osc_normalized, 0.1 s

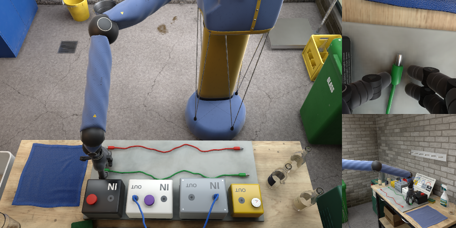R 842 -721 40, -2 0 -100, -100 1 2, 22, tips 0 -24 175, 15 22 177, -15 21 177. Base. Camera 1317 -385 1283, -53 -1 -85, 2 100 -2

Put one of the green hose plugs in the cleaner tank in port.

[0.006, -0.001, -0.003, 0.000, 0.000, 0.000, 0.63, 0.000, 0.000, 0.000, 0.000, 0.000, 0.000, 0.000, 0.000, 0.000, 0.000, 0.000, 0.000]
